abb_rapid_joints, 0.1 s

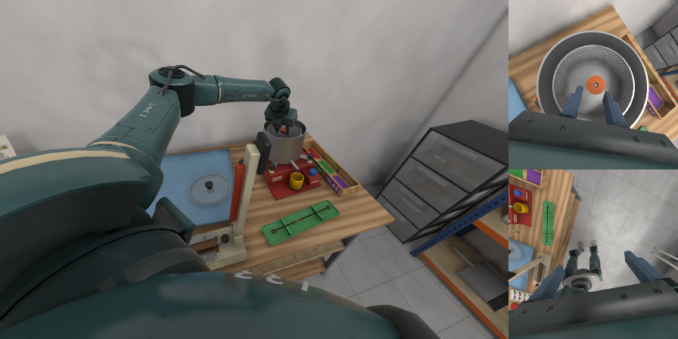R joints 157 34 -121 89 -38 105 -134, 368 -192 1387, 0 0 -100, 0 -100 0, 110. L joints 99 45 -109 68 -97 57 39, 658 363 1058, 46 9 -88, 18 -98 0, 37. Torso joints 487. Base. Head 39 43. Camera 92 53 1421, 57 46 -68, 63 -77 0
T_ROB_R: MoveAbsJ [157.1,34.5,-121.2,89.2,-38.5,104.8,-133.9], vmax, fine, tool0;
T_ROB_R: g_MoveTo 110.0;
T_ROB_L: MoveAbsJ [98.6,45.0,-109.4,68.5,-96.7,57.0,38.6], vmax, fine, tool0;
T_ROB_L: g_MoveTo 37.5;
Set_torso [487.4];
Set_base [0.0,0.0,0.0];
Set_head [39.4,42.8];

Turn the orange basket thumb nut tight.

T_ROB_R: MoveAbsJ [157.1,34.3,-121.2,88.8,-38.5,105.0,-134.0], vmax, fine, tool0;
T_ROB_L: MoveAbsJ [97.6,39.6,-109.7,59.0,-92.5,56.5,33.6], vmax, fine, tool0;
Set_torso [486.0];
Set_base [-0.1,0.1,0.0];
